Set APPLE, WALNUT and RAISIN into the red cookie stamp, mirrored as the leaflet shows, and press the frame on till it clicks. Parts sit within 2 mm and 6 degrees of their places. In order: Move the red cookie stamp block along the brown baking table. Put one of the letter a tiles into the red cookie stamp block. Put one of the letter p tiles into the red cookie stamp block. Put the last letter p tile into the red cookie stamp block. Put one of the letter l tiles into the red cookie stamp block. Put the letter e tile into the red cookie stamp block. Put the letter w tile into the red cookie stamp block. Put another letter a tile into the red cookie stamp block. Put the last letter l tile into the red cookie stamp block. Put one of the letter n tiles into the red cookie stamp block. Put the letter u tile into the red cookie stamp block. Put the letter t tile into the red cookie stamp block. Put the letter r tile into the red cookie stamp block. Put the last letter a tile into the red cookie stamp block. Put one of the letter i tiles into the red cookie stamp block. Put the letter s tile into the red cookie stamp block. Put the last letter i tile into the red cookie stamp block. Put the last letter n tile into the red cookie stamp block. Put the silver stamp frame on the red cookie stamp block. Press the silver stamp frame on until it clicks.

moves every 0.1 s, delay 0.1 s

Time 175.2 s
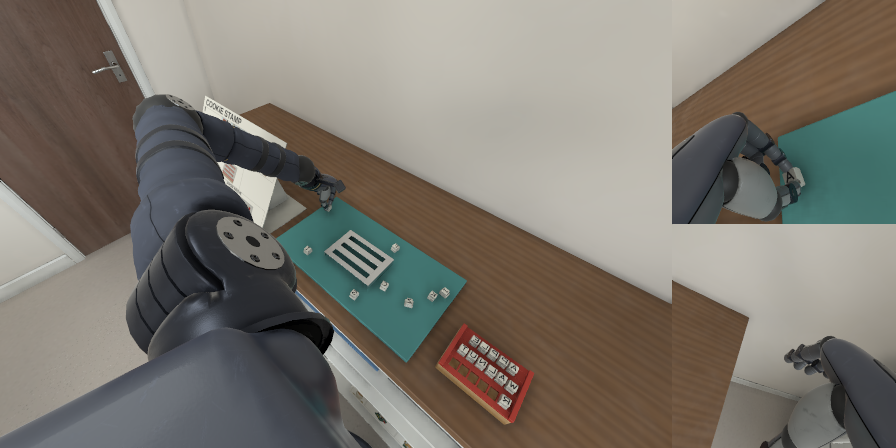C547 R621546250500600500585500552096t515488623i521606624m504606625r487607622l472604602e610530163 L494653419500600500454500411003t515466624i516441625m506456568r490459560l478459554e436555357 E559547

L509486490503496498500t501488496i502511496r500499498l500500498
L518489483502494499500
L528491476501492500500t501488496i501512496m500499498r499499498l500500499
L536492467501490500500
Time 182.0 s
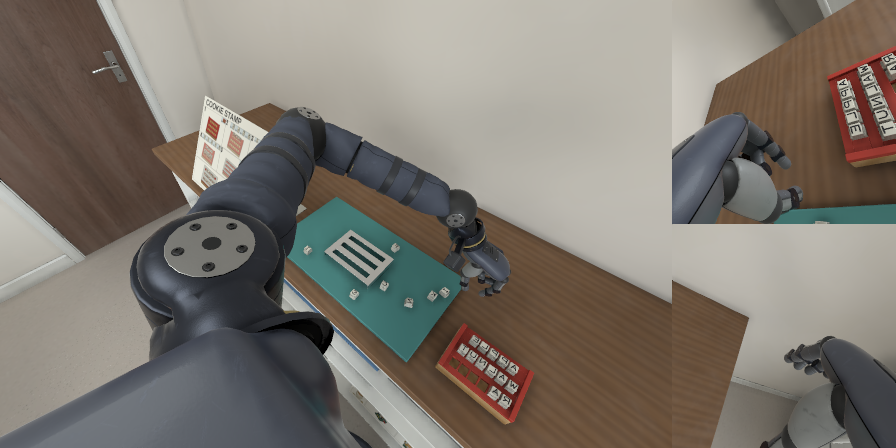C547 R621545250500600500585500552096t515488623i521606624m504606625r487607622l472604602e610530164 L578640336499600500410499543010t515471625i515436626m506457574r490460566l478461560e485564367 E559547

L482517515500525500500
L486517509500520500500
L492514505500514500500
L496509502500508500500
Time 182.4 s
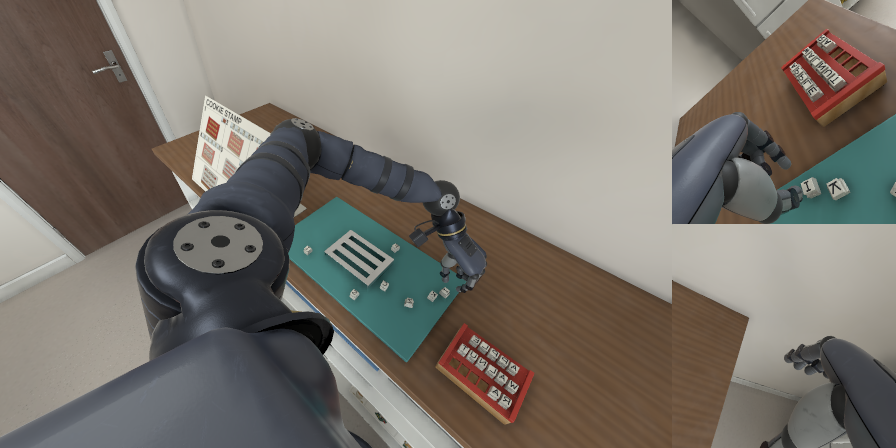C547 R621545250500600500585500552096t515488623i521606624m504606625r487607622l472604602e610530163 L571647343500600500430500572010t515471625i515436626m506457574r490460566l478461560e483570366 E559547

L498505500
L499502500
hold
hold
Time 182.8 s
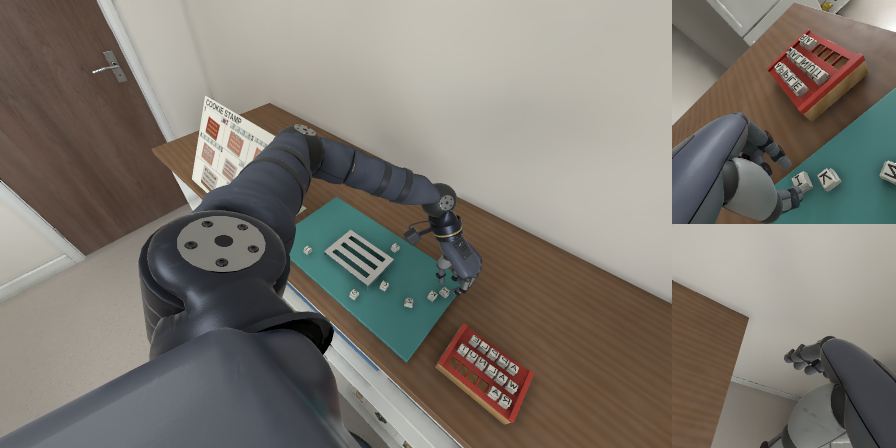C547 R621545250500600500585500552096t515488623i521606624m504606625r487607622l472604602e610530164 L569650344500600500436500577010t515471625i515436626m506457574r490460566l478461560e484572366 E559547

hold
L500506500500501500500
L500511500
L500512500
L500509500
